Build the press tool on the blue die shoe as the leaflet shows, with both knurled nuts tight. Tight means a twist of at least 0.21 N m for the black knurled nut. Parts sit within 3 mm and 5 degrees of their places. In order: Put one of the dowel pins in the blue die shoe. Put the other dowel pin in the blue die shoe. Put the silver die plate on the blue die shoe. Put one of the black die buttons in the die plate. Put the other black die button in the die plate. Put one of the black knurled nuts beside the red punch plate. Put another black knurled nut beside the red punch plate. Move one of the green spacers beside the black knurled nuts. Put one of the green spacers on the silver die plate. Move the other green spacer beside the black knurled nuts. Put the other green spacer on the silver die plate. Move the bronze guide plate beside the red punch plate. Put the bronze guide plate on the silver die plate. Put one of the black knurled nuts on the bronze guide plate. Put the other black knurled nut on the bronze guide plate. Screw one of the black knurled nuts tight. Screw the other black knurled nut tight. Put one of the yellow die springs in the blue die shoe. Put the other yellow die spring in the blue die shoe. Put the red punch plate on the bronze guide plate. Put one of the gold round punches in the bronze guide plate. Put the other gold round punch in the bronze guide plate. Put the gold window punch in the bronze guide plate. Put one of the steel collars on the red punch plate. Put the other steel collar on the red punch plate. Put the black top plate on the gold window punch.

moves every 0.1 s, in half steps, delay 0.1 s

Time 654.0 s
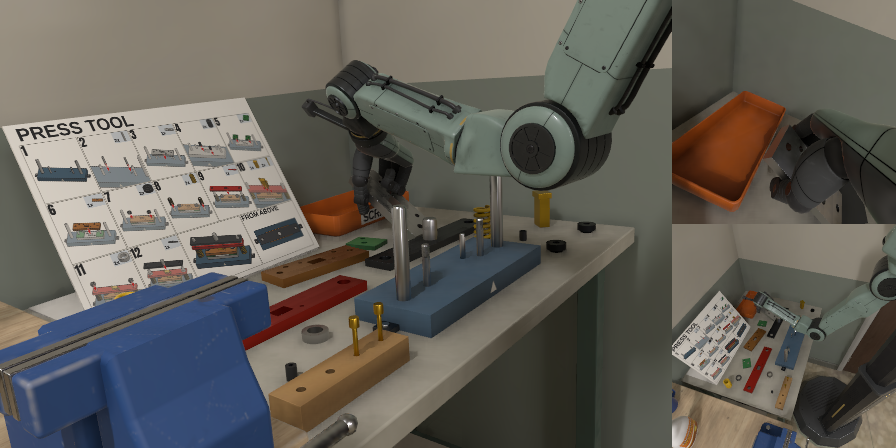C514 R514568534481596518567499574021t520537647i530581648m508574648r486551568e564531434

R496502502493500492500
R496502502493500492500
R497504503492500490500
R497504503492500490500
R497504503494500492500
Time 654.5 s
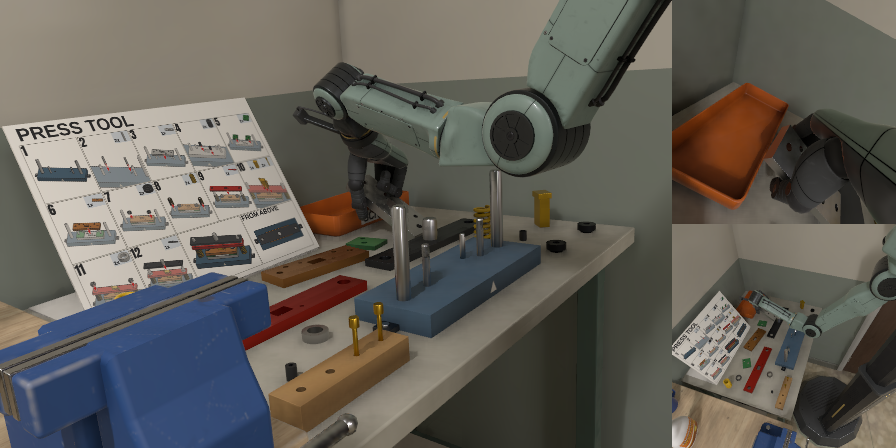C514 R514570534487599511567500574021t520537647i530581648m508574649r486551568e561528438

R496506502494500492500
R496506502492498490500
R496504502492498490500
R497502503494500492500
R497500503495500493500
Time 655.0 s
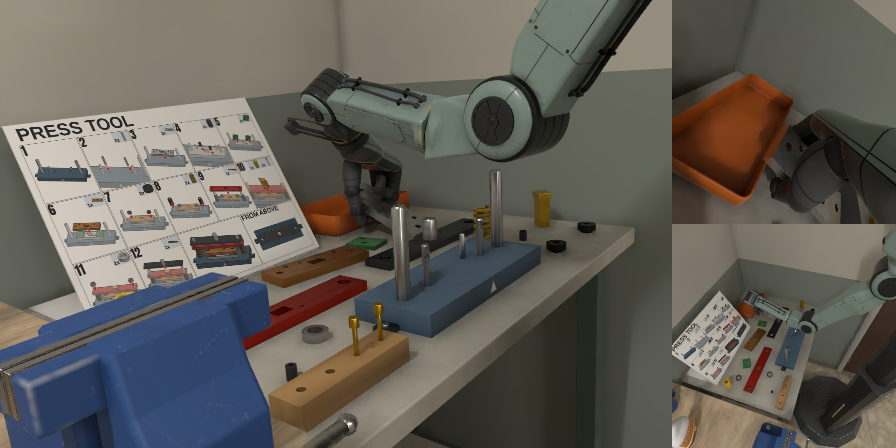C514 R513573535495600504566500575021t520537647i530581648m508574649r486551568e556524442

R496502502495500493500
R498502501495500493500
R497504503
R497506503t500512497i499493499
R498502501
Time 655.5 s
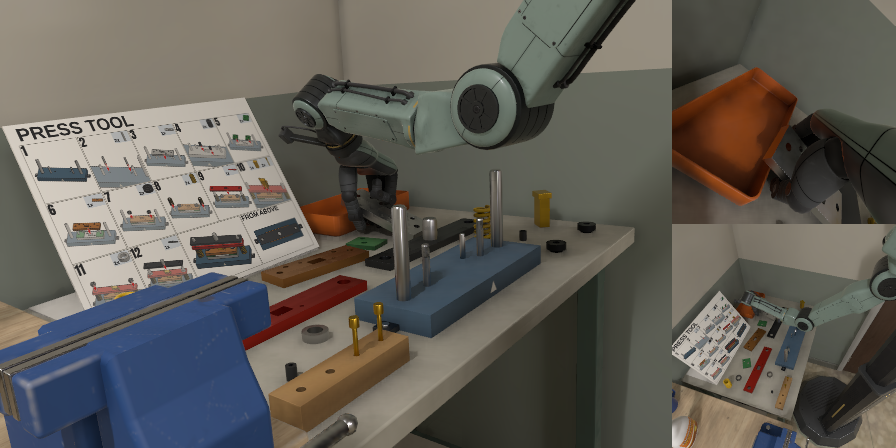C514 R512576535500600500567500575021t520537647i530581648m508574649r486551568e553520446

R500496500
hold
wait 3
R502498499
hold
hold
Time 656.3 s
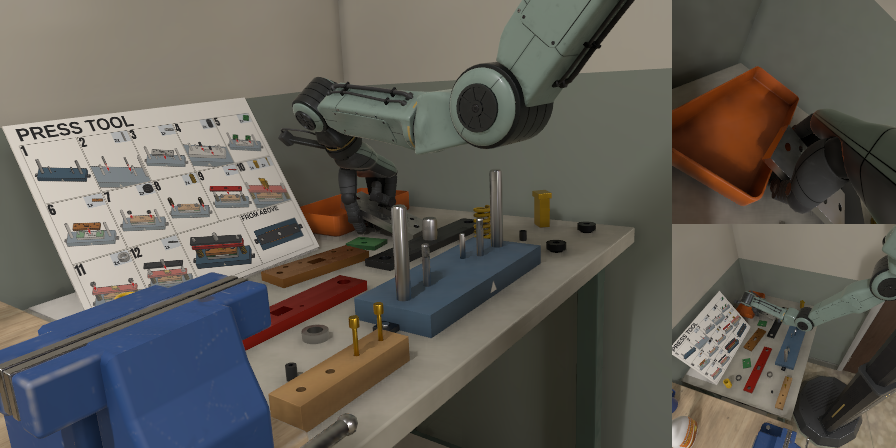C514 R512577536500600500567500575021t519537647i530581648m508573648r486551568e553520446

hold
R500500500t500506499i500496500m500499500
R500498500t500501500i500499500m500499500
Rt500499500i500501500m500501500
R502496499
Rt501500500i500501500m500501500
hold
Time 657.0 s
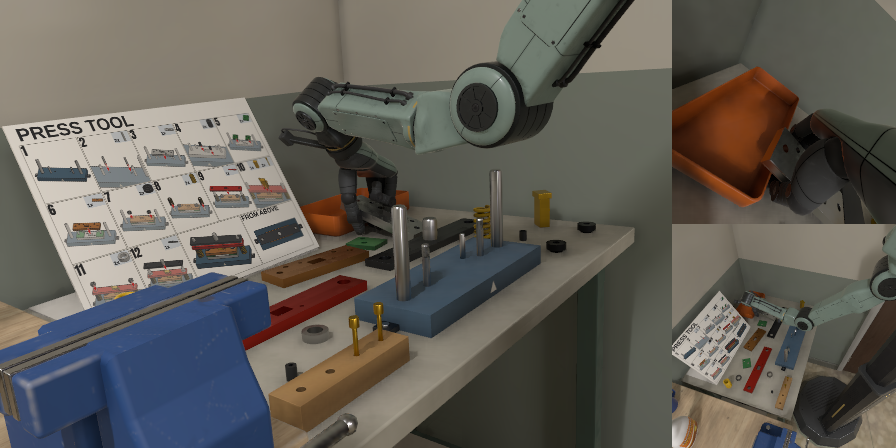C514 R512577536500600500567500575028t519533647i530584649m508577649r486551568e553520446

Rt500500499i500502500m500502499
R499496498t500500499i500503500
Rm500502499
R500496500
Rt499496501i500503500m500504500r500499503
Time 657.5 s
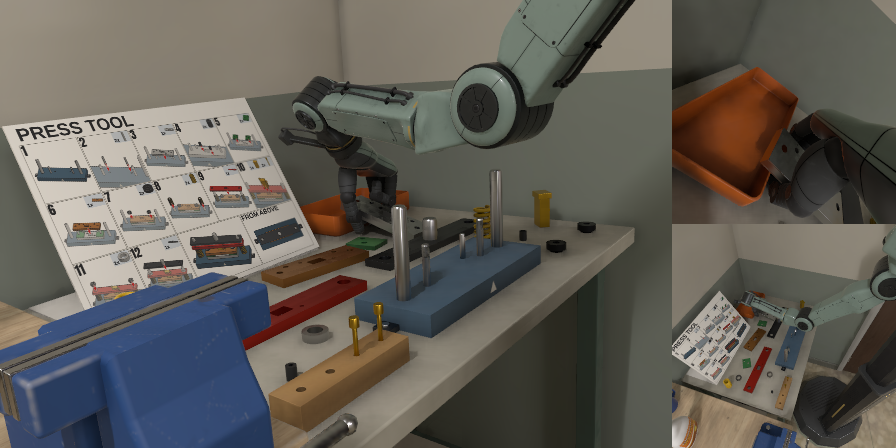C514 R512576536500600500567500575033t519531647i531587649m508580649r486551568e553520446

Rt500493501i500504500m500509500r500499506
Rt500492502i500504501m500510501r500499506
Rt500495501i500502501m500505501r500499507
Rt500496501i500502501m500503501r500499506
Rr500499504
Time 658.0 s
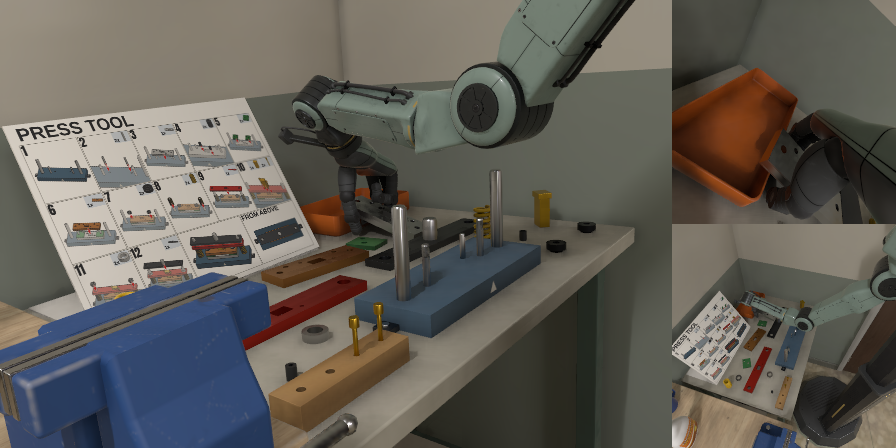C514 R512576536500600500567500575048t519523649i531592650m508590649r486550575e553520446

Rt500496500i500503500m500503500r500499502
R500498500i500501500
Rm500502500
Ri500499500
Rt501497500i500501500m500503500
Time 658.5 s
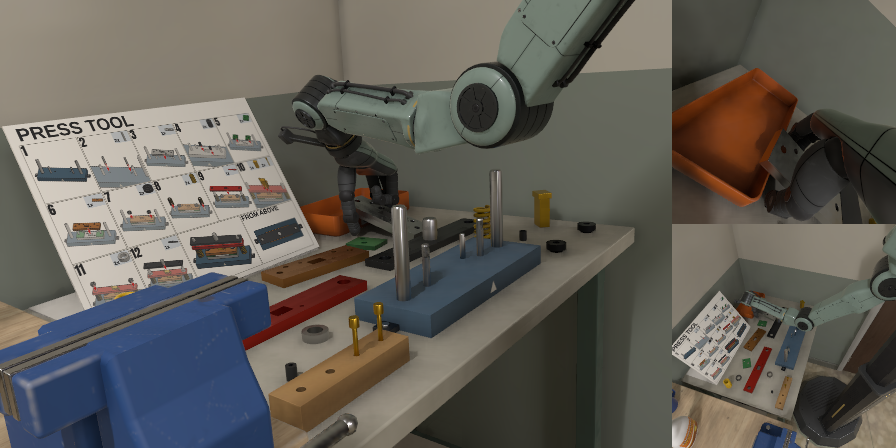C514 R512576536500600500567500575055t519519649i531594650m508593650r487548579e553520446

hold
hold
Ri500501500
Rt500497500i500503500m500503500
hold
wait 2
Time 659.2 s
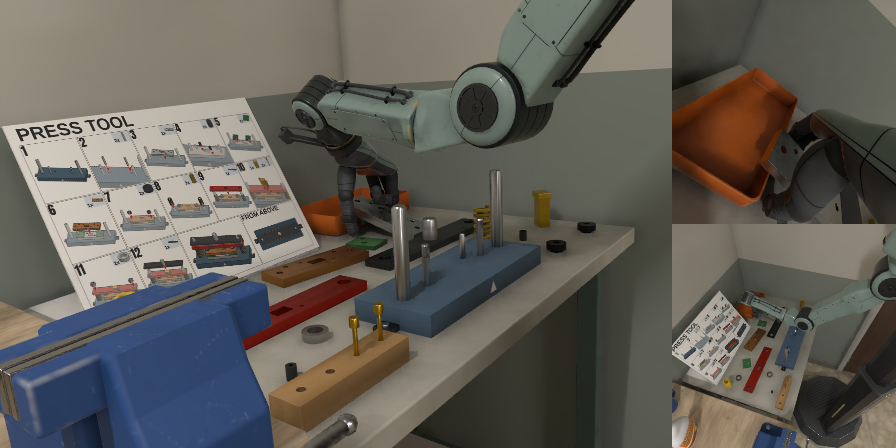C514 R512576536500600500567500575065t519514649i531598650m508598650r487548579e553520446

Rt500498500i500503500m500502500
hold
Ri500502500
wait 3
R502498499
hold
R500500500
hold
hold
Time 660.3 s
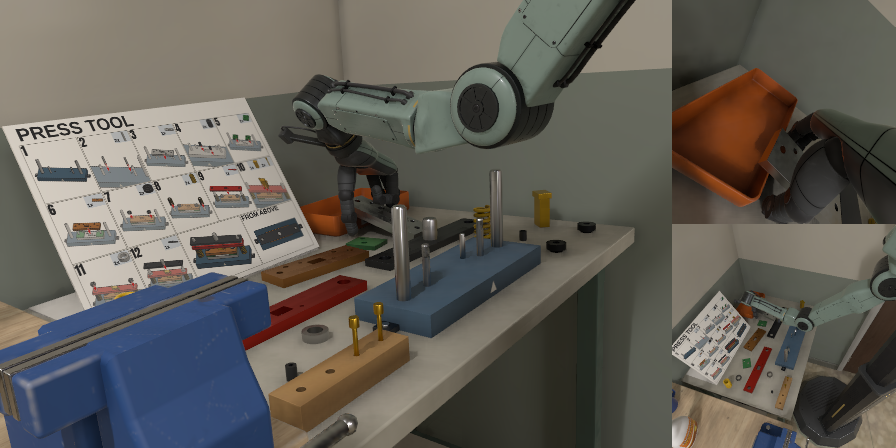C514 R512576536500600500567500575068t519512649i531600650m508600650r487548579e553520446

hold
R507500495503500503500t500502500i500499500m500498500
R513500490507500506500t500504500i500495500m500496500
R514500488507500508500t500505500i500498500m500498500
R514498488507500508500t500501500
R514500488507500506500i500499500m500499500
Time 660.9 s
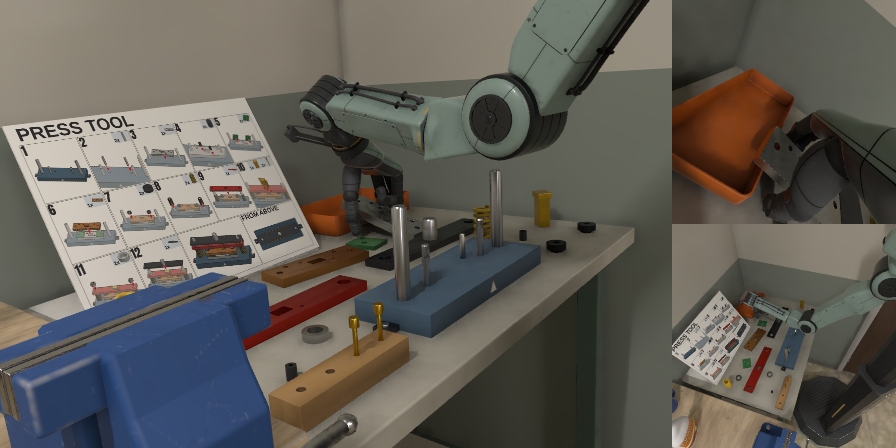C514 R514576534496600504566499575062t520516649i531597650m508597650r487548579e557524442

R514502488507500506500t500503500i500497500m500497500
R513502490507502508500t500501500i500499500m500499500
R513500490507502508500t500503500i500499500m500499500
R515500489507500508500t500499500
R514500488507500508500
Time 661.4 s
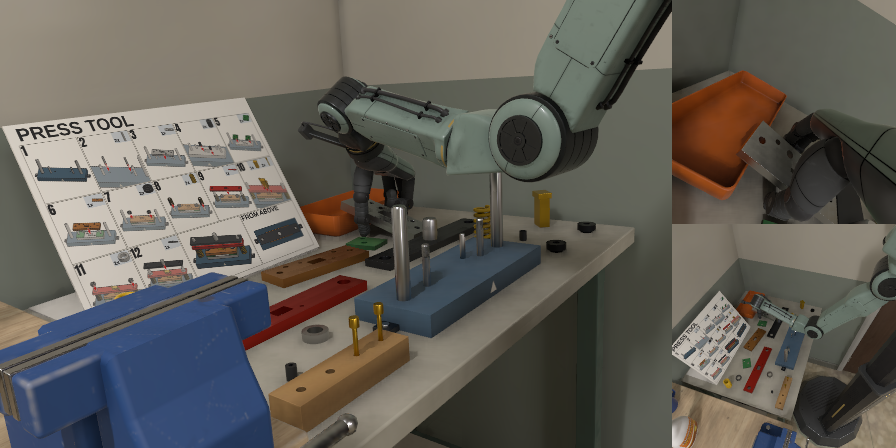C514 R517576531489599511567499574059t520517649i531596650m508596650r487548579e563530436

R513502488505500507500
R510504492504500505500
R507502495503500503500
hold
hold
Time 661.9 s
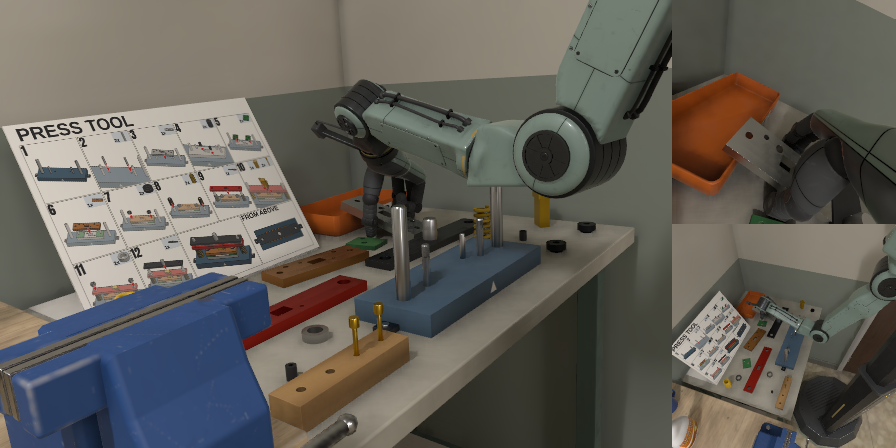C514 R520576529484597516567499574059t520517649i531595650m508595650r487548579e568533430

Rt500502500i500498500m500499500
Rt500505500i500495500m500495500
Ri500495500
Rt500505500i500495500m500495500
Rt500504500i500499500m500495500
Rt500504500m500501500
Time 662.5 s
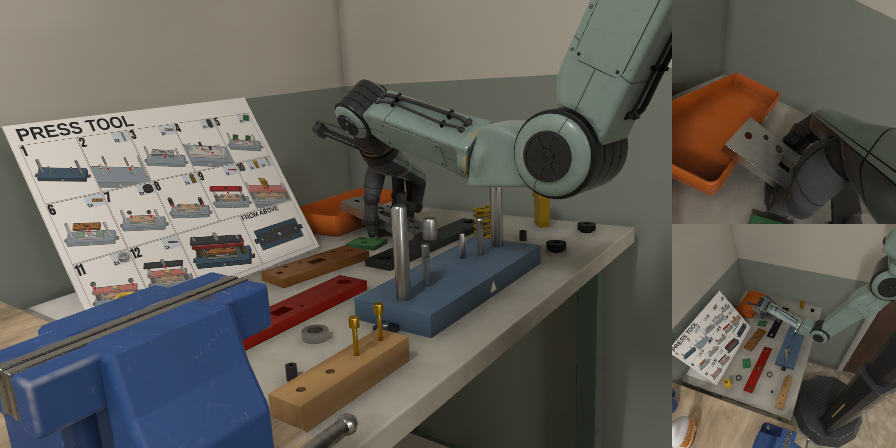C514 R520576529484597516567499574050t520521649i531591650m508591650r487548579e568533430

R500500500t500502500i500498500m500499500
Rt500506499i500495499m500498499r500500497
Rt500507499i499494499m500496499r500500496
hold
Rt500508499i500494500m500495500r500500497
Rr500500497
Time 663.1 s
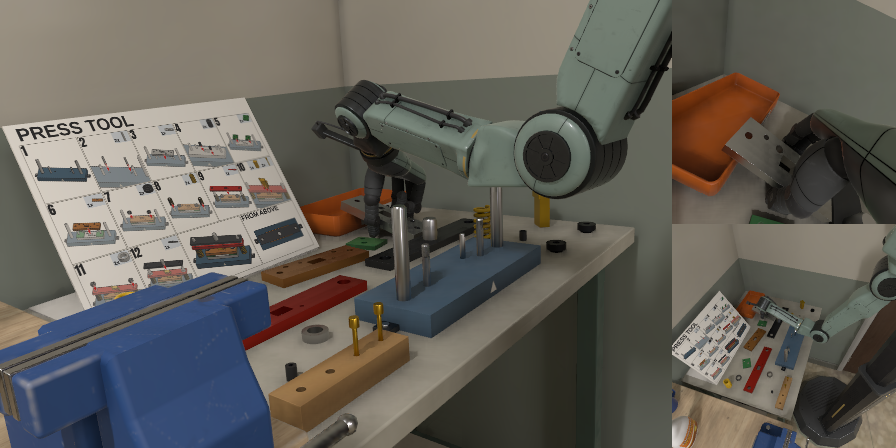C514 R520576529484597516567499574047t519523649i530589650m508589649r487548575e568533430

Rr500500497
Rt501511498i499494499m500496499r500501497
Rt501515497i499492498m499494498r500501497
Rr500501497
Rt502516497i499490498m499493498r500501497
Rm500493499r500501498
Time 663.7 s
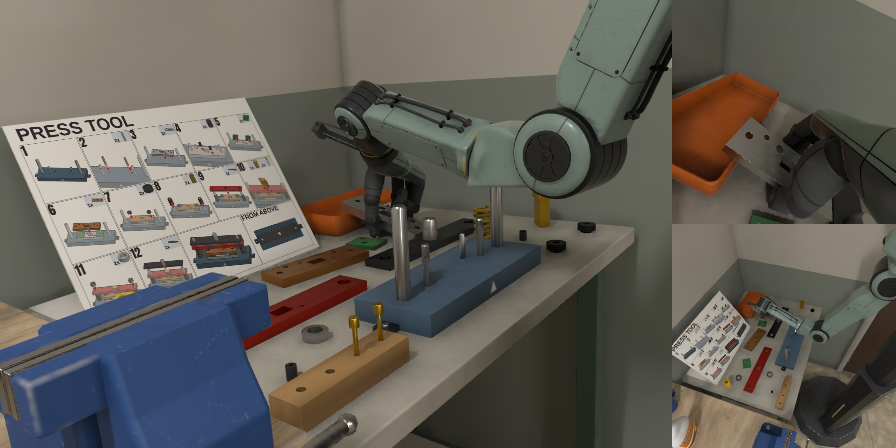C514 R520576529484597516567498574044t519524648i531589650m508587649r487550570e568533430

hold
Rr500502499
Rt502518497i499489499m499493499
Rt502520496i499488498m499492498
Rt503520496
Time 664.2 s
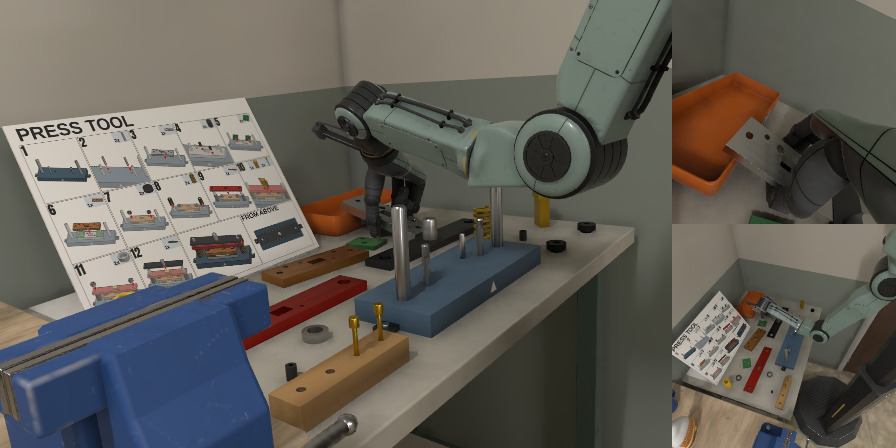C514 R520576529484597516567498574042t519526648i531588650m508586649r486552567e568533430

hold
Ri499489498m500497500
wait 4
R497496499
hold
hold
hold
R500484500492500490500
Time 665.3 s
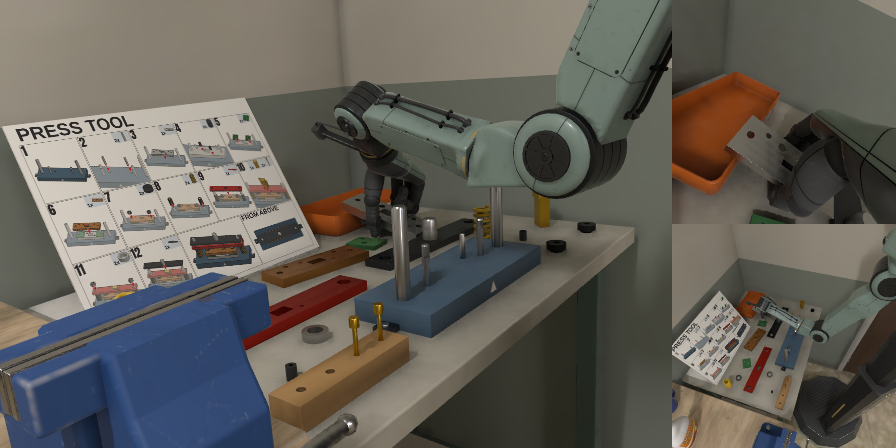C514 R520576529484597516567499574037t519528648i531587650m508582648r486552567e568533430

R500474500483500481500
R499468503481500480500
R498472501483500481500
R500470500491500489500
R501478497496500495500
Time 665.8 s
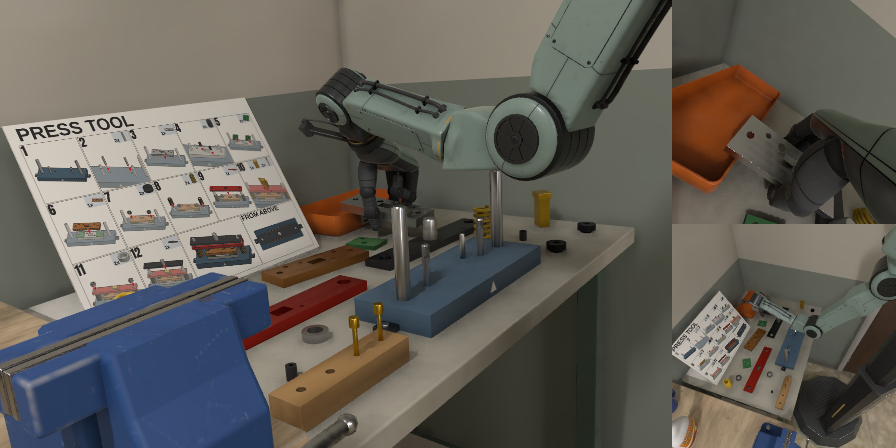C514 R520573529499600503567498574037t519528648i531587650m508582649r486552567e561528438

hold
hold
R500492500
hold
hold
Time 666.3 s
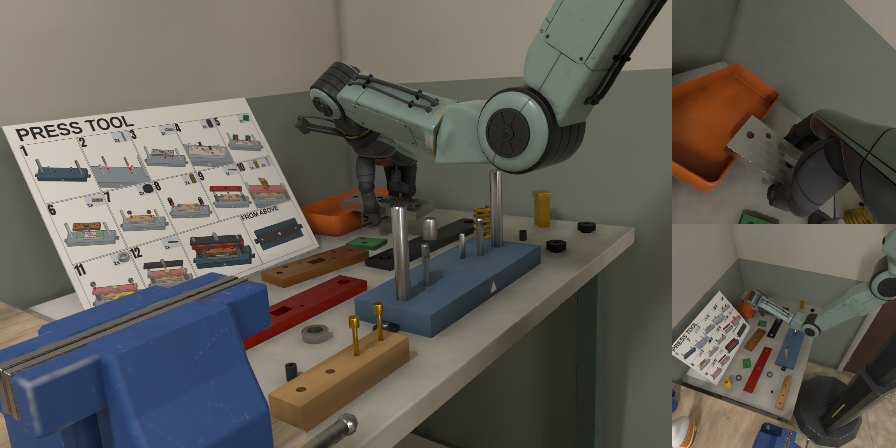C514 R521571529501600501567498574037t519528648i531587650m508582649r486552567e560527439

R501486497
R502482499
R500480500
R500478500
R499476498
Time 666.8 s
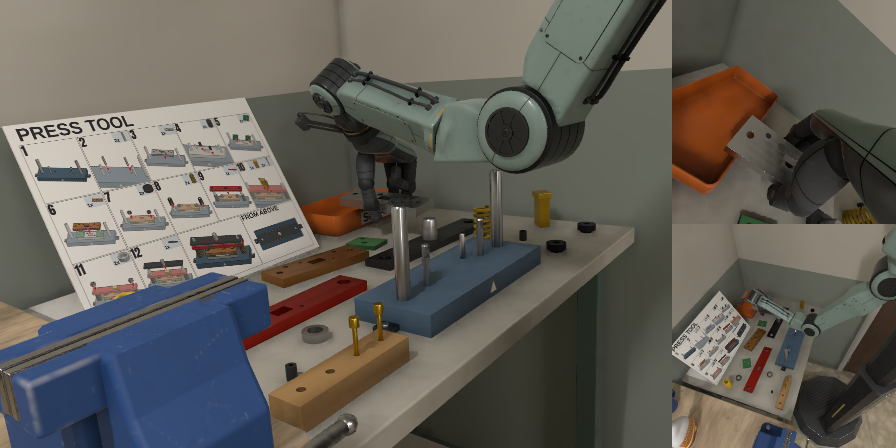C514 R521569529501600501567498574037t519528648i531587650m508582649r486552567e560527439

R501472497
R501468497
R502468499
R502478499
hold
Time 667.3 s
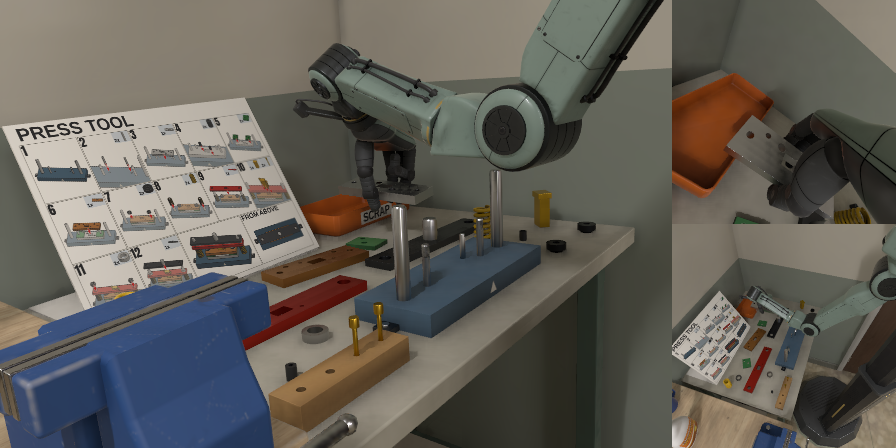C514 R521563529501600502567498574037t519528648i531587650m508582649r486552567e559526440

R499492498
hold
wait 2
R502492499
R504492498
hold
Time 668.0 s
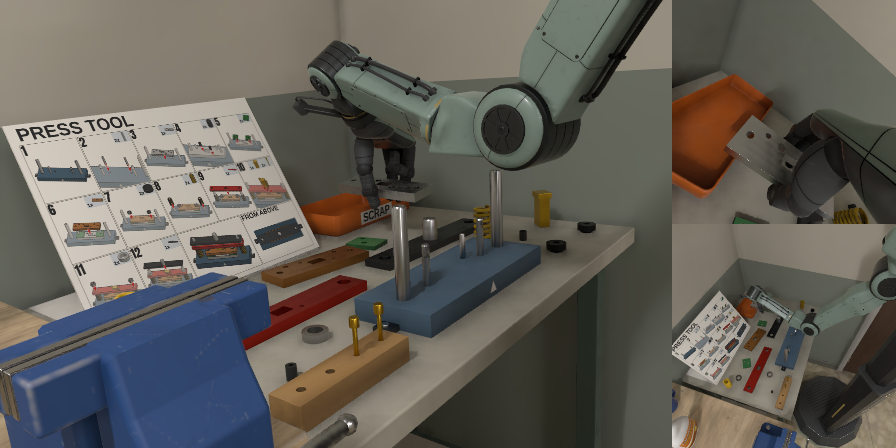C514 R520563529501600501567498574037t519528648i531587650m508582649r486552567e559526440

R501492497
hold
hold
B497500500
B486500500
B472500500
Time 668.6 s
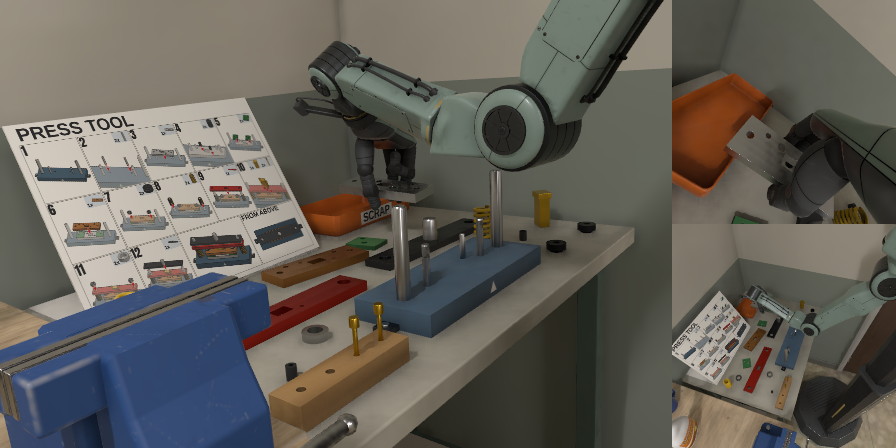C514 R521563528501600501567499574037t519528648i531587650m508582649r486552567e559526439

B461500500
B455500500
B454500500
B458500500
B468500500
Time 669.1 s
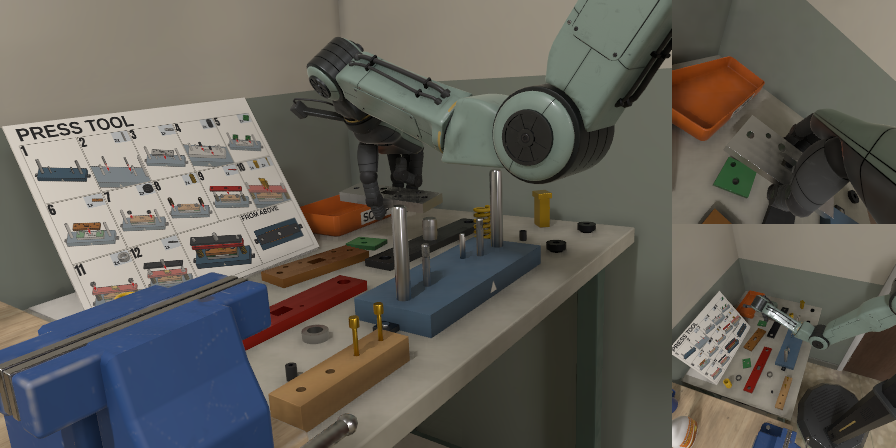C514 R521563505501600502567498574037t519528648i531587650m508582649r486552567e559526419

Rt504517496i498488498m500498500 B483500500
hold
hold
hold
hold
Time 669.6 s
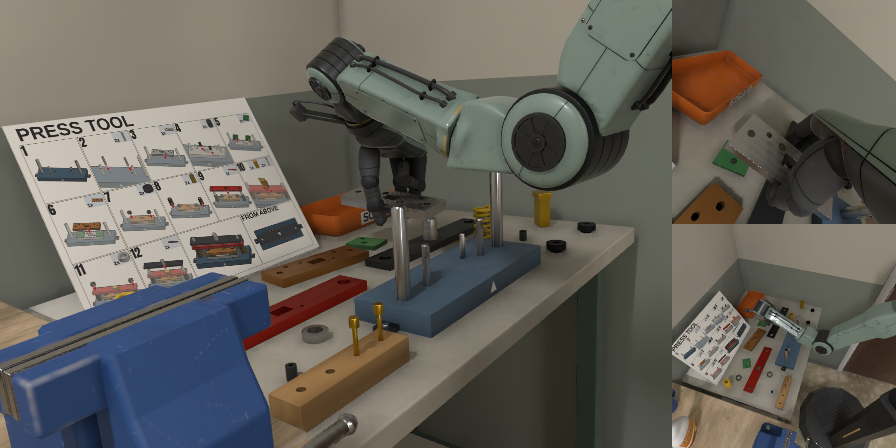C514 R521563499501600501567498574037t521528648i530587650m508582649r486552567e560526410

hold
hold
Rt501517496
hold
hold
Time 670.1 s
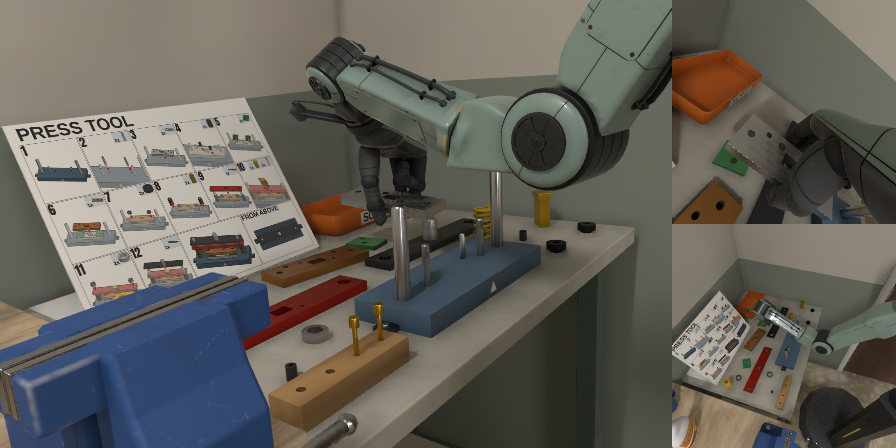C514 R521563499501600501567498574037t520528648i530587650m508582649r486552567e560526410

hold
R500476489500494500500
R499464481500486500500
R496470474500480500500
R495484467500476500500
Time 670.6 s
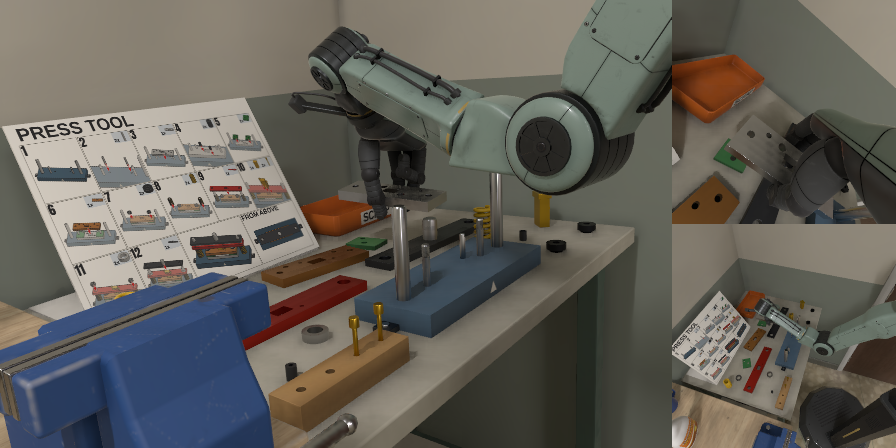C514 R521559496501600501560499580037t520528648i530587650m508582649r486552567e561528407

R495490466500474500500
R495490466500474500500
R495488466500476500500
R495490466500476500500
R495490466498474501500
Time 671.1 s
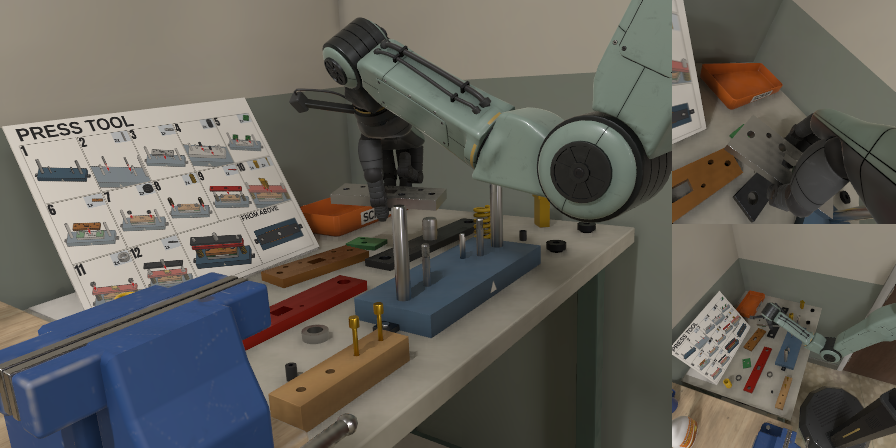C514 R519558487501600501541498591037t520528648i530587650m508582649r486552567e566533400

R497490467498474501500
R498490468500474500500
R500490468500474500500
R502490467498474501500
R502490469500474500500
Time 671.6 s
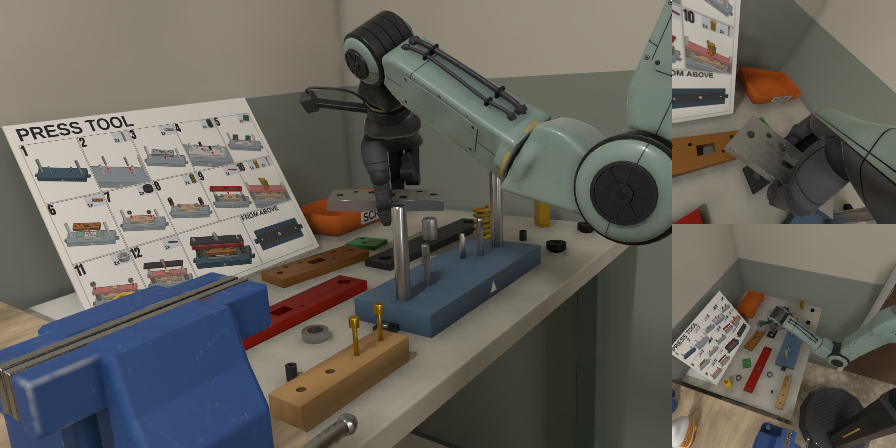C514 R518558477501600500514500599037t520528648i530587650m508582649r486552567e574537392

R505490470500476500500
R507490469498476501500
R510488472498474501500
R511490474499474498500
R513490473499474498500
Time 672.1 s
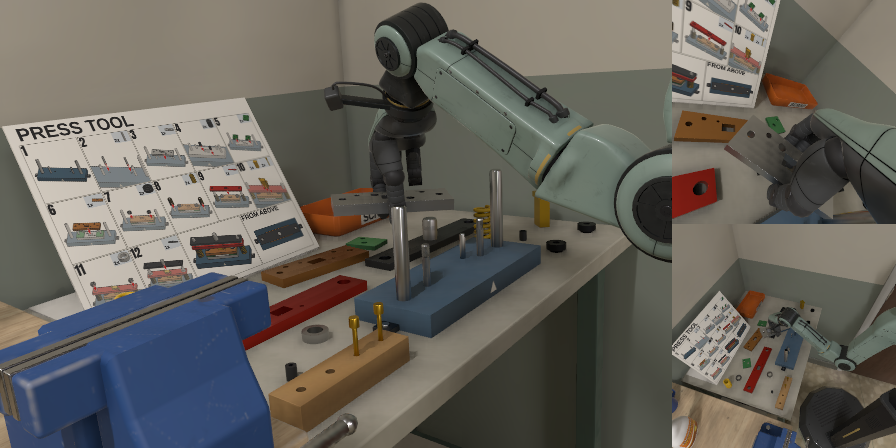C514 R520557470501600500492500600037t520528648i530587650m508582649r486552567e579539387

R515490472500474500500
R517490473497476499500
R518490475497476499500
R521490476499474498500
R522492476499474498500
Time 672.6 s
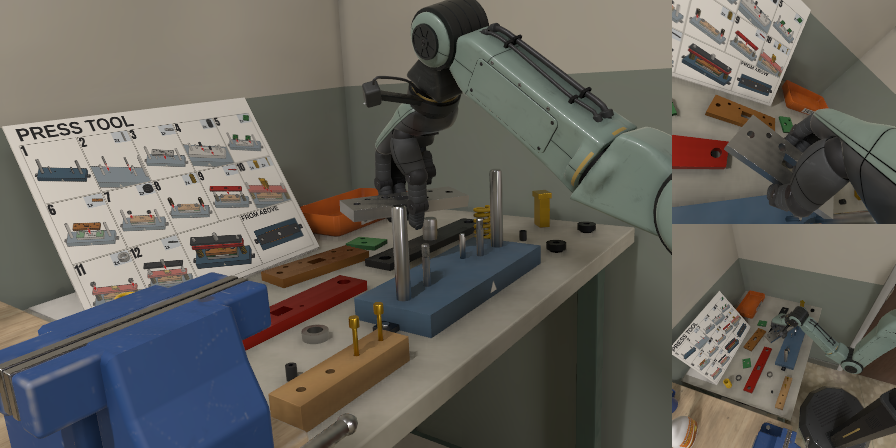C514 R524556463503600499468501595037t520528648i530587650m508582649r486552567e586541381

R525492477497474499500
R525490477497474499500
R526490479497476497500
R526490479497476497500
R526490479497474499500
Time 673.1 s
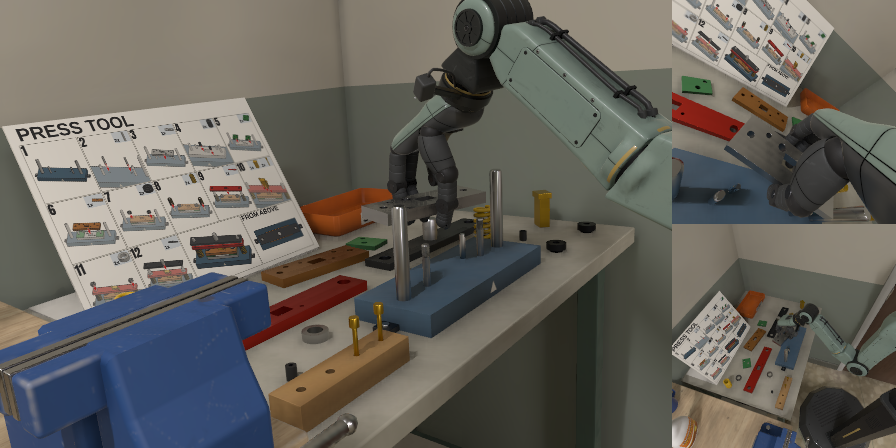C514 R532555457506600498444505582037t520528648i530587650m508582649r486552567e592542376

R526490479497474499500
R526490479497476497500
R524494479497478497500
R517504484497482499500
R511514491497490499500
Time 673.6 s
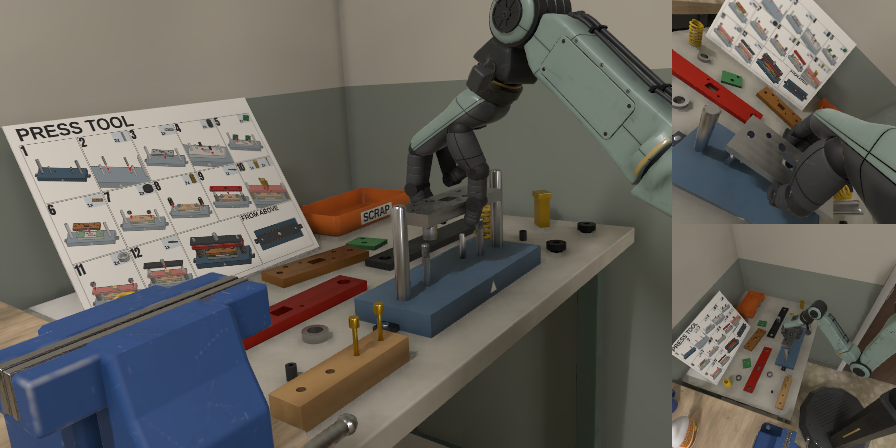C514 R538555452508600498428507569037t520528648i530587650m508582649r486552567e594542373

R505512496499496498500
R501502497500498500500
hold
hold
R500500500
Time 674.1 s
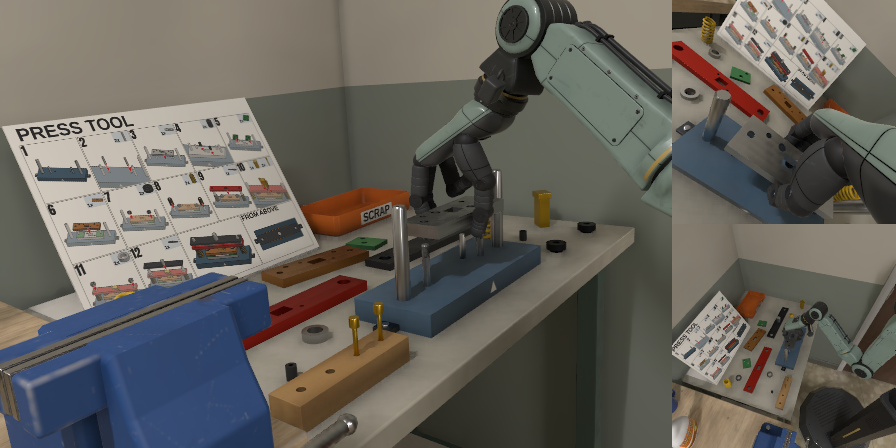C514 R539558451509600497425508566037t520528648i530587650m508582649r486552567e595542371

R500508500
R499510498
R499506498
R500504500
R500502500
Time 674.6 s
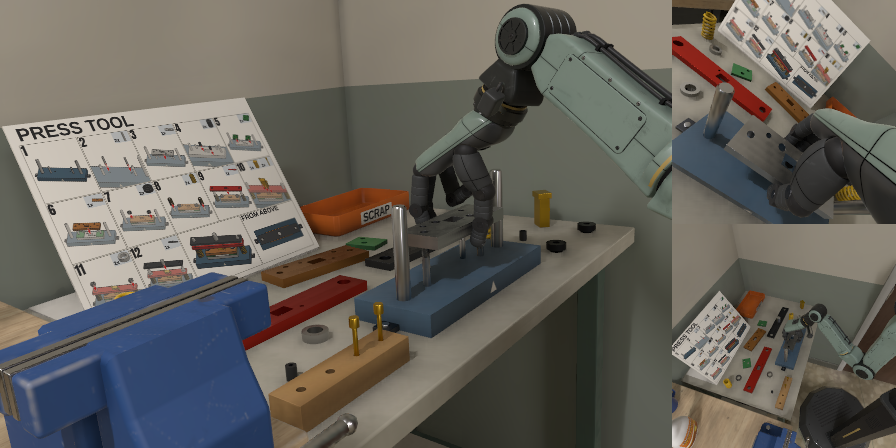C514 R539562451509600497425508566037t519528648i530587650m508582649r486552567e596542370

hold
hold
R501494497
hold
hold
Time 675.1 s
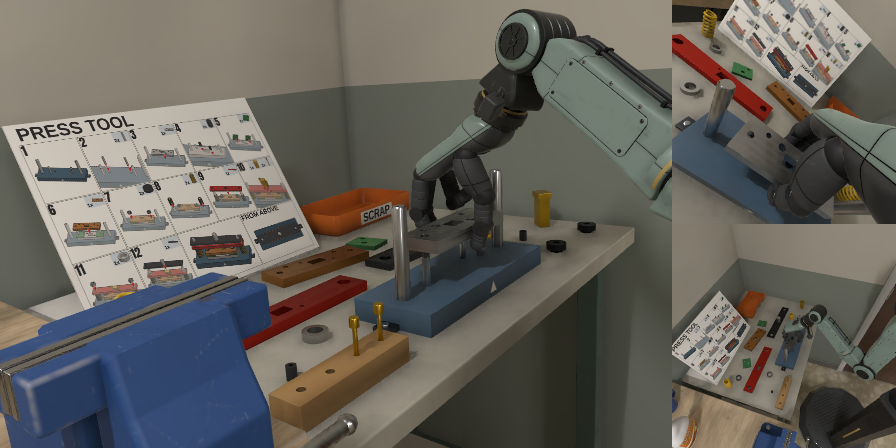C514 R539563451509600497425508566037t519528648i530587650m508582649r486552567e597542369

R500498500502498499500
R500506500
R500508500
R500508500
R500508500
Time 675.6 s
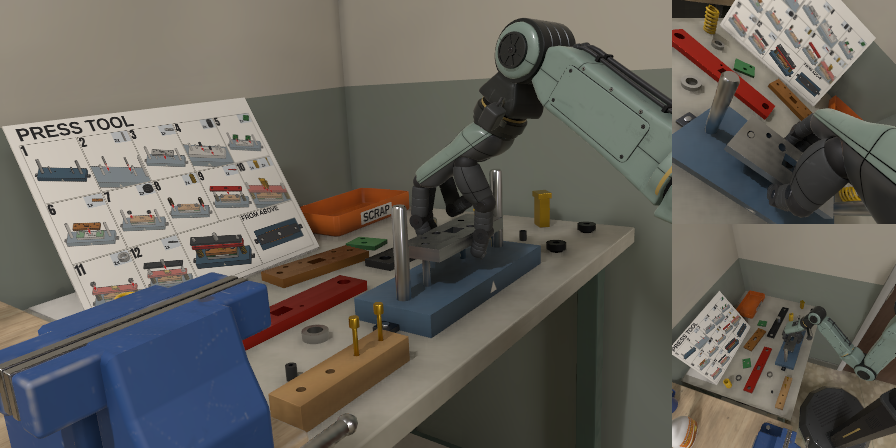C514 R539566451509600498425508565037t519528648i530587650m508582649r486552567e597542368

R500506500
R501500497t501517497i499488498m500498499
hold
R500492500
hold
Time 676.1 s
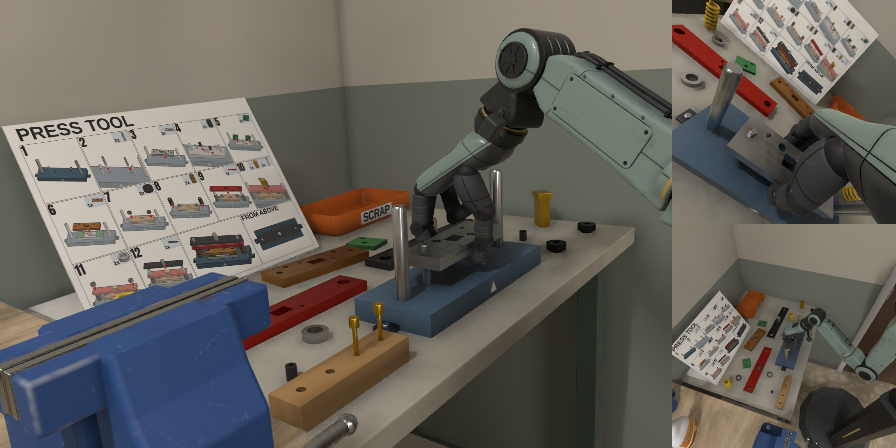C514 R539568451509600498425508566037t519528649i530587650m508582649r486552567e598542367

R500500500t501513497i499491498
Rt500504499i500497500m500499500
Rt500499500i500501500m500501500
hold
Rt500501500m500501500
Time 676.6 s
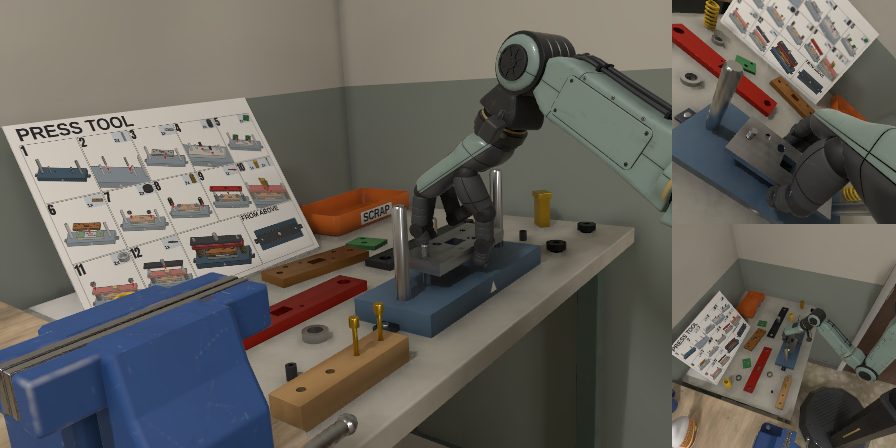C514 R539569451509600498425508566042t519525649i531589650m508583650r486552567e598542367

Rt500501500i500499500
Rt500500499i500501500m500501500
Rm500501499
hold
Rt501497500i499502500m500503499r500499503
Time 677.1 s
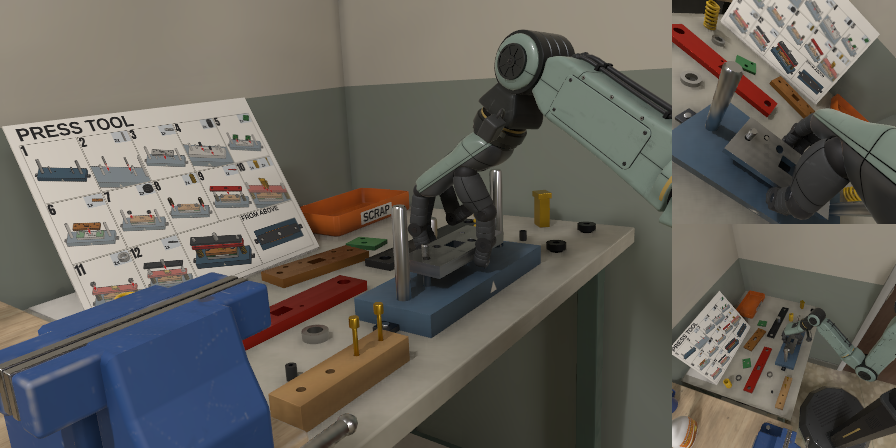C514 R539569451509600498425508565048t519523648i531592650m508589650r486552567e598542367

Rt501497500i499502499m500503498r500499506
Rt501497500i500502499m500503498r500499506
Rt500497500i500502499m499501498r500499506
Rt500495500i500505500m499502499r500498505
R503498497t500492500i500508500m499506499r500498505
